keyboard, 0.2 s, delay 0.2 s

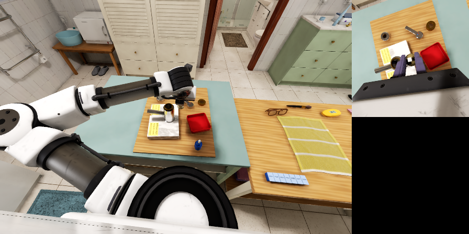R 24 416 426, 6 83 55, 99 0 -11, 22. Camera 619, 0 79 61, 100 0 0

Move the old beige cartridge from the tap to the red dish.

> d32 f28 s3 e3 x22
